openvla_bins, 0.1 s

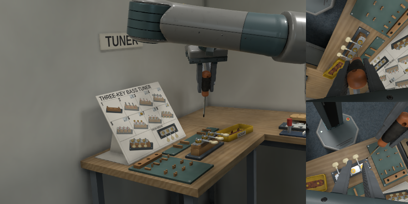R 219 -77 1324, 16 97 -19, -91 7 -40, 26. L 192 -51 1218, 4 81 59, -100 8 -3, 33. Base. Camera 475, -6 -98 -19

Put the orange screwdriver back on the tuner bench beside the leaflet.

124 133 119 129 142 128 51 128 128 128 128 128 128 46 128 128 128
